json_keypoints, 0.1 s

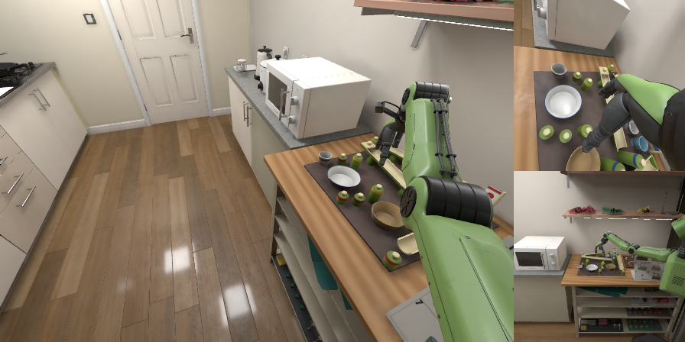R 755 -242 200, -15 4 -99, 97 -19 -16, 96, tips 15 -11 123, 24 103 125, 6 105 125, -10 40 67. Base. Head 13 41. Camera 133 19 600, 74 17 -65, 22 -98 0
{"arm": {"points": [772.6, -247.7, 318.7, 698.4, -231.2, 209.2, 810.8, -253.7, 191.1], "thumb": [15.1, -11.3, 123.3], "index": [23.9, 103.5, 124.8], "middle": [5.9, 105.4, 125.3], "ring": [-9.8, 40.4, 66.7]}, "base": [0.0, 0.0, 0.000], "head": [0.224, 0.710]}

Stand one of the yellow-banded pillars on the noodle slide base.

{"arm": {"points": [763.4, -260.9, 316.0, 702.0, -245.2, 203.0, 796.2, -267.5, 190.8], "thumb": [15.0, -0.3, 124.0], "index": [23.9, 89.5, 125.8], "middle": [5.9, 94.3, 125.3], "ring": [-9.9, 40.6, 66.3]}}
